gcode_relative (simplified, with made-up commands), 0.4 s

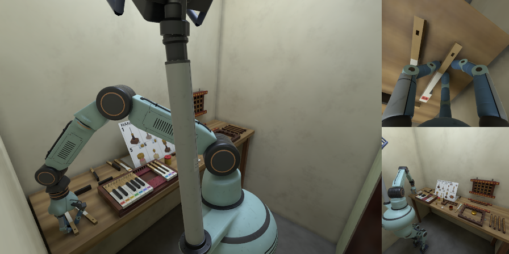R 389 402 17, 0 -1 -100, 4 100 -1, 24, tips 0 -20 146, 19 11 146, -16 9 147. Base. Camera -316 488 649, 61 -70 -37, -75 -66 1

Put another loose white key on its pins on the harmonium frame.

G91 G1 X0.0 Y0.0 Z0.0 A0.0 B0.0 C0.0 S17.2
M100 (thumb) 0.0 -1.6 0.3
M100 (index) -4.3 -2.2 0.1
M100 (middle) 0.4 -0.1 -0.8
